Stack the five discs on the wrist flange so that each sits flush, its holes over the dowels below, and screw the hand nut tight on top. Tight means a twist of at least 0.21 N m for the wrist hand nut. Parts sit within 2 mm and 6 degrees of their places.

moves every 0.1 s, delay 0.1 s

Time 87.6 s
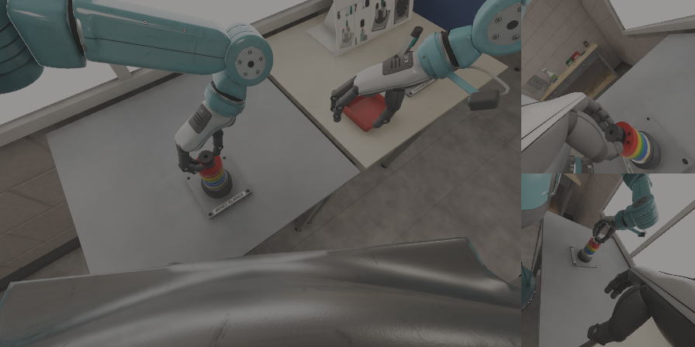C563 R550593324500600500404500527062t515508624i522585625m504585625e628544273 L472606309500600500571500570032t515477624i520430625m504431625e430538302

L499501501500448500500i501499500
L499500501500445500500e469504493
L499500500500445500500
L499500500500445500500e459501486
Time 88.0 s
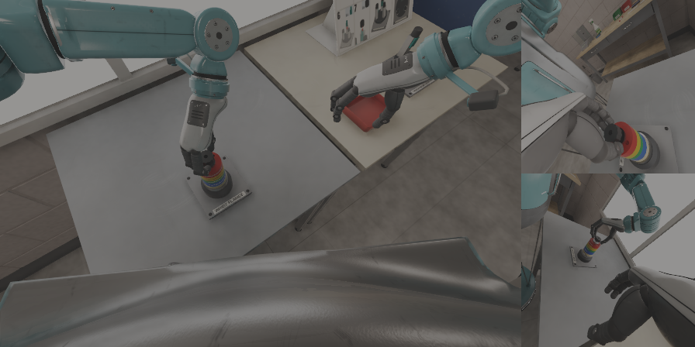C563 R550594324500600500404500527062t515508624i522585625m504585625e628544273 L472606309500600500505500600033t515477624i521429625m504430625e418540299

L499500500500445499500
L499499500500445499500e455497478
L500500499500445499500
L500500499500445500500e460490473
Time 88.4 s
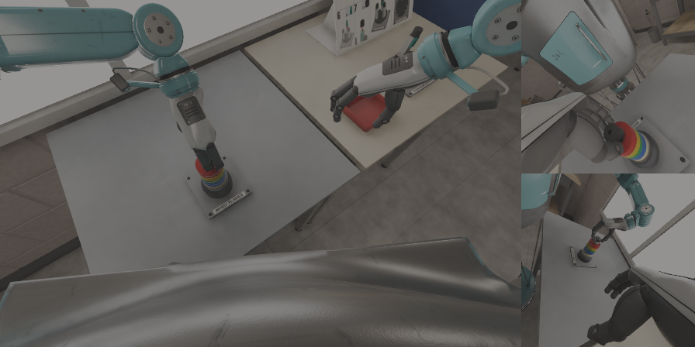C563 R550593324500600500404500527062t515508624i522585625m504585625e628544273 L472606309500600500431500573033t515477624i521429625m504430625e400539291

L500500499500448500500t500496500i500504500m500503500
L500499499501456499500t500495500i500505500m500504500e476483479
L500499499501469499500i500505500m500504500
L500499500500486499500t500501500i500501500m500499500
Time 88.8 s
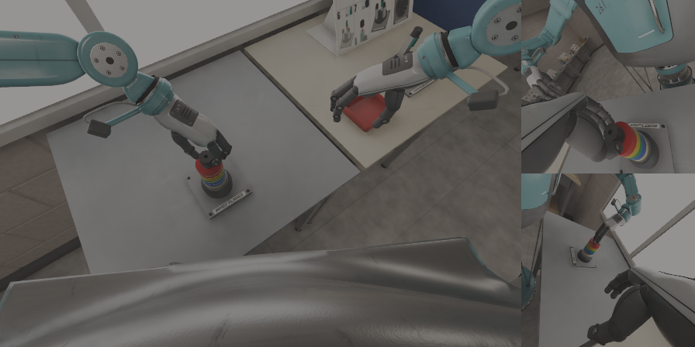C563 R550594324500600500404500527062t515508624i522585625m504585625e628544274 L472606309500600500401500512027t515474624i522431626m504432625e389533283

L500500500500502500500t501491498i499506498m500502499
L500500501500518500500t503480494i499513496m500505498
L500500500500532500500t503477493i499516495m500507498e515513514
L500500500500544500500t502480493
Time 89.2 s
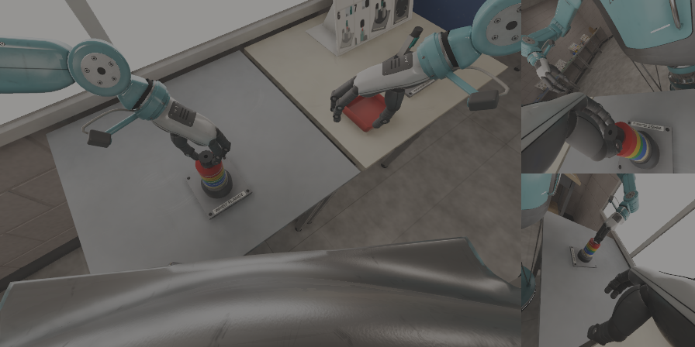C563 R550594324500600500404500527062t515508624i522585625m504585625e628544274 L472606309500600500402500521024t516472624i521432625m504433624e392536285

L501500500500552500500t501478493i499517495m501507498e533512525
L501500500500555500500t502475491i499519494
L501500500500556500500t502474490i499519493m501508497e544504525
L501500499500555500500
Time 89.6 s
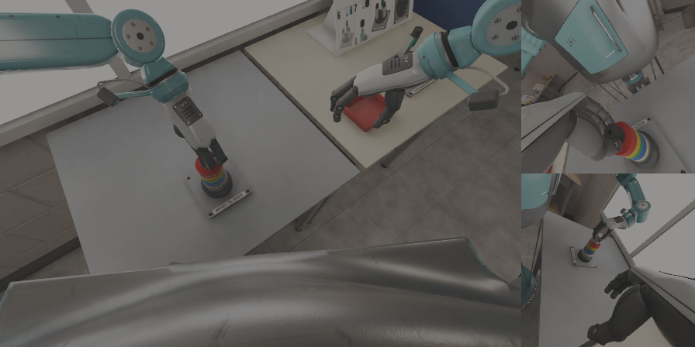C563 R550593324500600500404500527062t515508624i522585625m504585625e628544273 L472606309500600500442500582023t515472624i522433625m504434625e407540295

L501500499500555501500e544498518
L501500499501555501500
L500500499501556501500e536494510
L500500499500556500500
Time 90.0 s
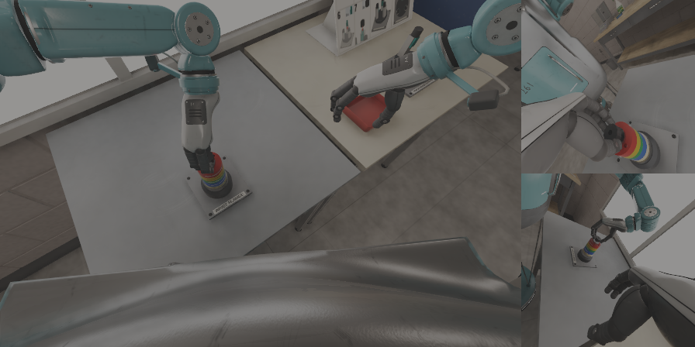C563 R550593324500600500404500527062t515508624i522585625m504585625e628544273 L472606309501600500518500598023t515472624i522434625m504434624e423539301

L500500498500552501500t501483495i499511497m500504499e526492505
L500500498501544501500t500497500i500502500m500501500
L500500499501532501500t500501500i500499500m500499500
L499500499500517500500i500498500m500498500
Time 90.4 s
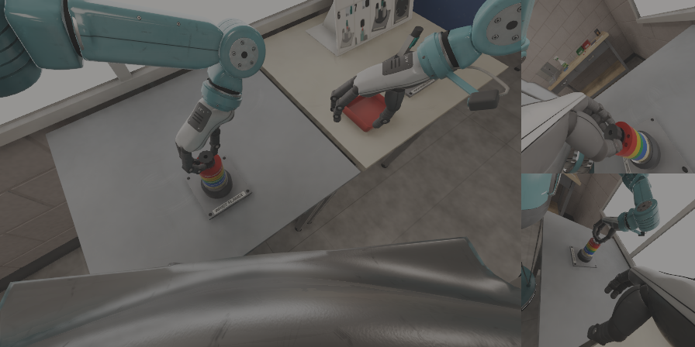C563 R550593324500600500404500527062t515508624i522585625m504585625e627544273 L472606309500600499577500564026t516474624i522433625m504434625e431537302

Lt499501500i500498500m500497500
Li500498500m500497500
Lt499500499i500499500m500499500
L500500500501499500500
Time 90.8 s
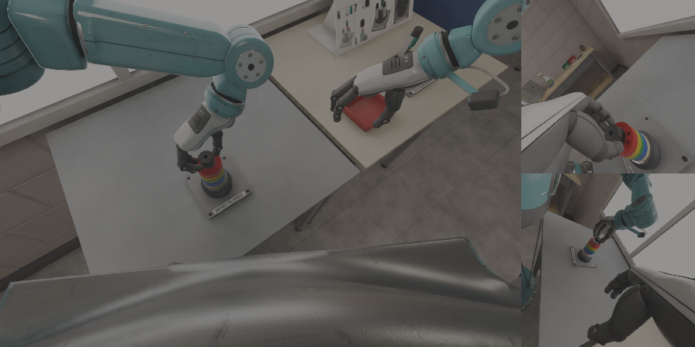C563 R550593324500600500404500527062t515508624i522585625m504585625e628544273 L472606309500600499582500557031t516476624i522430625m504431625e431537302

L500500500501489500500i500501500
L500500500500476500500e494502499
L500500501500462500500
L500500501500452500500e481506497
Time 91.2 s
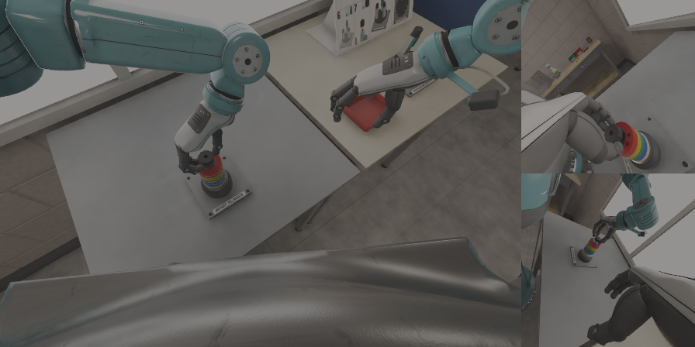C563 R550594324500600500404500527062t515508624i522585625m504585625e628544273 L472606309500600500567500574030t515476623i522431625m504431625e429538302

L499500500500447500500
L499500500500446500500e467504492
L499500500500446500500t500501500
L500500500500446500500i500499500e460500485
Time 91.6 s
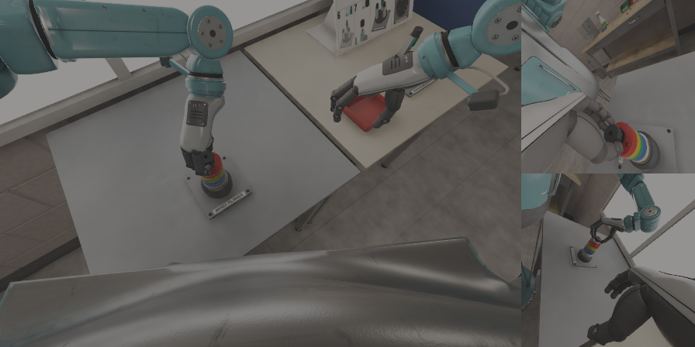C563 R550593324500600500404500527062t515508624i522585625m504585625e628544273 L472606309500600500497500600030t515476623i522431625m504431625e416540299

L500500500500446499500m500499500
L499499500500446499500t500500501i499499500e458496478
L499500500500446499500t500500501i499499500
L499500500500446500500i499501500m500500501e463489474
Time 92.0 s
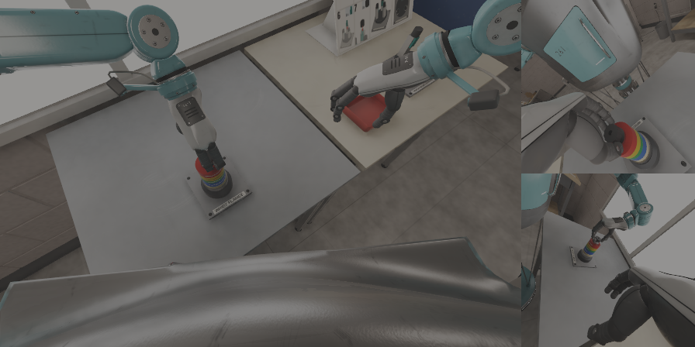C563 R550593324500600500404500527062t515508624i522585625m504585625e628544273 L472606309499600500427500568032t515477624i522430625m504430625e398538290

L500500500500453499500t500495500i499505500m500504501
L500499500500463499500
L500499500500478499500t500495500i500499500m500505500
L500499500501493500500t501497499i500503499m500502499
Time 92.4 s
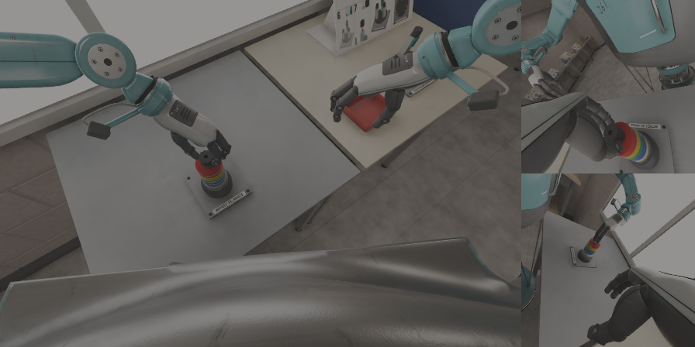C563 R550593324500600500404500527062t515508624i522585625m504585625e628544274 L472606309500600499401500513027t515474624i521432626m504433626e389534283

L500500500501510500500t502487496i499511497m500505498
L500500500500525500500t502479494i499516496m500507497e512508511
L500500500500538500500t501481494
L500500500500548500500t501480493i499516495m501507497
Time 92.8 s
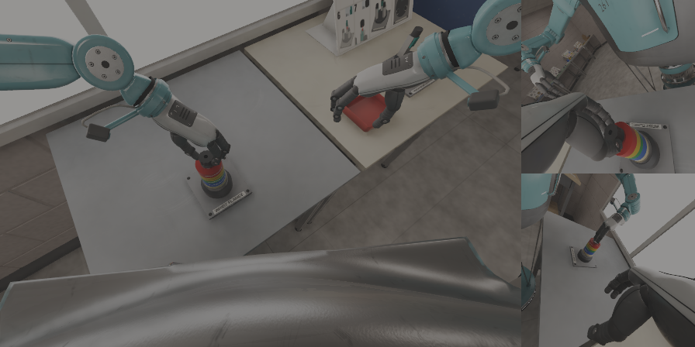C563 R550593324500600500404500527062t515508624i522585625m504585625e628544273 L472606309500600500405500533024t516472624i521432625m504434625e394537286

L500500500500553500500t501477492i499518494m501508497e537509526
L501500500500554500500t502474491i499520494m501509497
L501500500500554500500t502473490i500520493m500509496e544501523
L500500499500554500500
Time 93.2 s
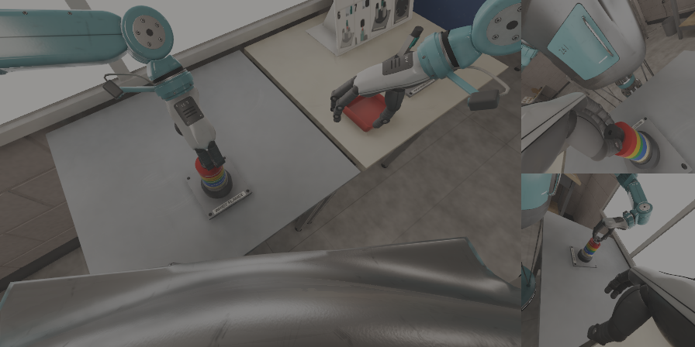C563 R550593324500600500404500527062t515508624i522585625m504585625e628544273 L472606309501600500454501589023t516472624i521433625m504435625e410540296

L500500499501554501500t501474491i499518494m501508497e541497515
L500500499501554501500
L500500499501554501500t501476492i498516495m501507498e535494509
L500500499500554500500t501479494i499514496m500506498
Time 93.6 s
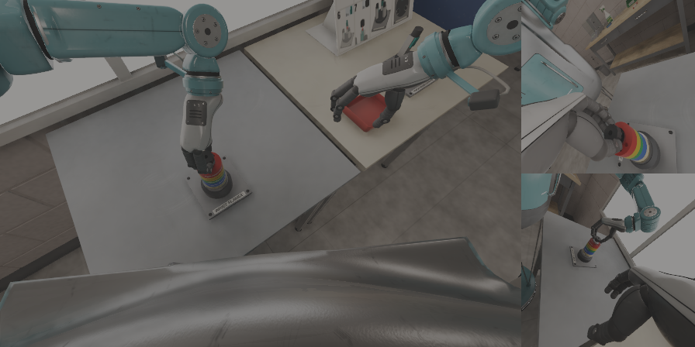C563 R550593324500600500404500527062t515508624i522585625m504585625e628544273 L472606309501600500529500596023t515473624i522434625m504435625e425539301

L500500499500547500500t500491498i500506499m500503499
L500500499501538500500t500500499i501500500m500499500e514492502
L500500499501524501500t500501500i500499500
Lt499501500i500498500m500498500
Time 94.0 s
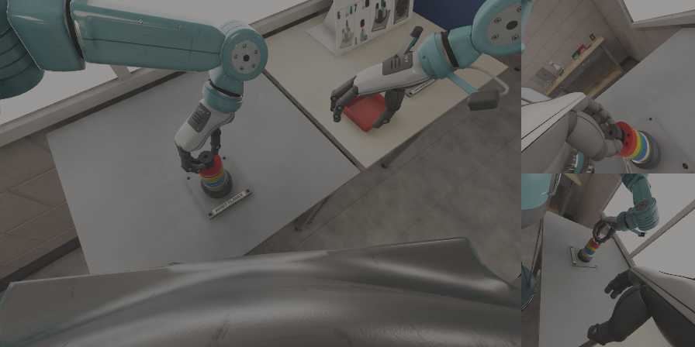C563 R550593324500600500404500527062t515508624i522585625m504585625e628544273 L472606309500600500580500561026t516475624i522433626m504434625e432536302

Lt499501500i500498500m500497500
Lt499502500i500497500m500496500
R500500500 Li500498500
L500500500500495500500i500500499
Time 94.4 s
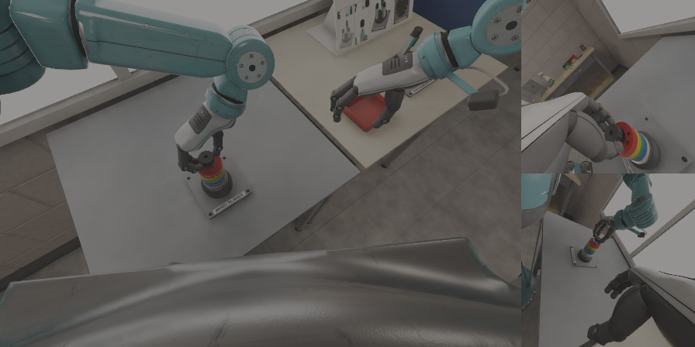C563 R550594324500600500404500527062t515508624i522585625m504585625e628544273 L472606309500600500582501557032t515477624i522430626m504431625e432536302

L500500500500483500500t500501500i499501500
L500500500500469499500i499500500
L499500500500456500500e482506497
L499500501500448500500m500499500
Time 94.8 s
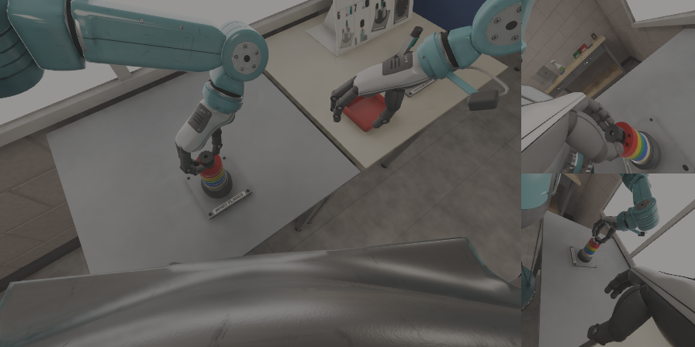C563 R550594324500600500404500527062t515508624i522585625m504585625e627544273 L472606309500600500566500575033t515478624i521430625m504430625e429538302

L500500501500445500500t500499500e469504493
L500501500500445500500
L500500500500445500500e458501485
L499500500500445499500
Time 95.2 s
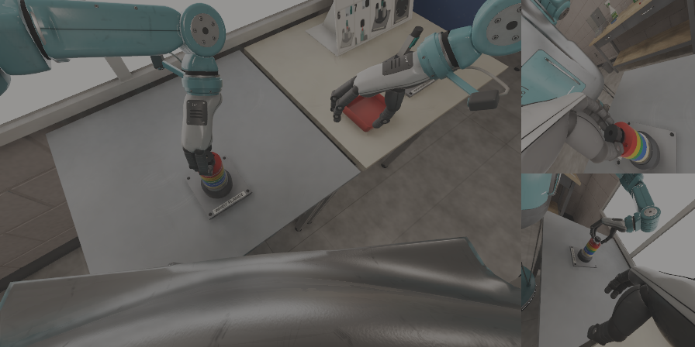C563 R550593324500600500404500527062t515508624i522585625m504585625e628544273 L472606309499600500495500600033t515477624i521430625m504429625e417540299

L499499500500445499500e456496478
L499500500500444500500
L500500500500444500500e460490473
L500500499500448499500t500496500i500504500m500505500
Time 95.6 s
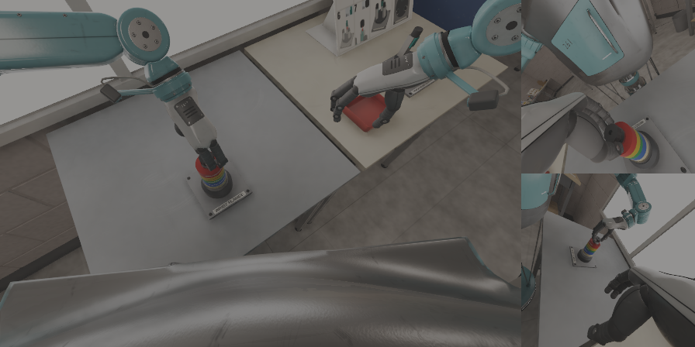C563 R550594324500600500404500527062t515508624i522585625m504585625e628545273 L472606309499600500418499557032t515477624i521430625m504429625e396538288

L500499499501457499500t500495500i500505500
L500499499501469499500i499500500m500505500e487485487
Lt500498500i500503500m500501500
L500500500500502500500t502487496i500510497m500504498
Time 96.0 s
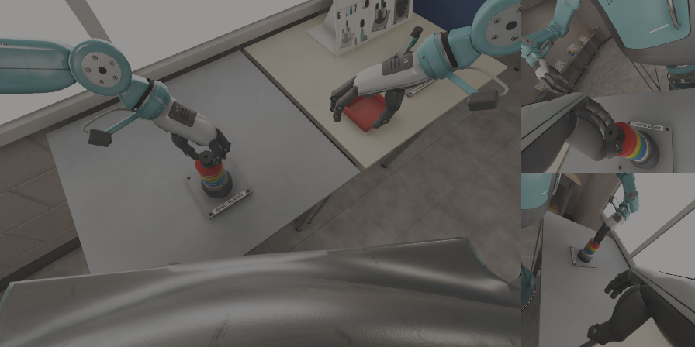C563 R550593324500600500404500527062t515508624i522585625m504585625e628544274 L472606309500600500400500505027t514474625i521431626m504433626e389532282

L500500500500518500500t503478493i500515495m500507497
L500500500500532500500i499514496
L500500500500544500500i499515496m501507498e525514521
L500500500500552500500t503479494i499516496
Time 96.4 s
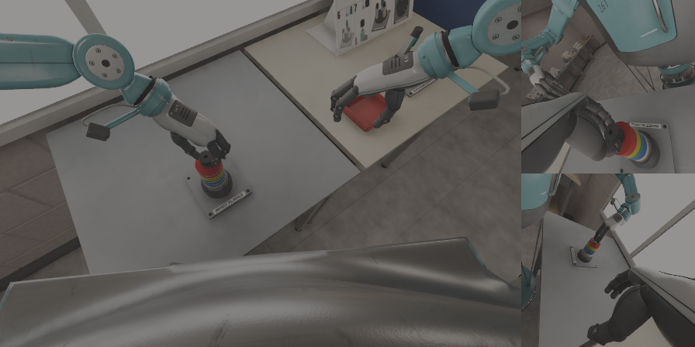C563 R550593324500600500404500527062t515508624i522585625m504585625e628544273 L472606309500600500404500528024t515472624i521432625m504434625e391536284

L500500499500555500500t503477492i499518494m501508497e539507526
L500500499500555500500t503474491i499520494m500509497
L500500499500556501500t503473490i499520493e545501522
L500500499500556501500i500519494
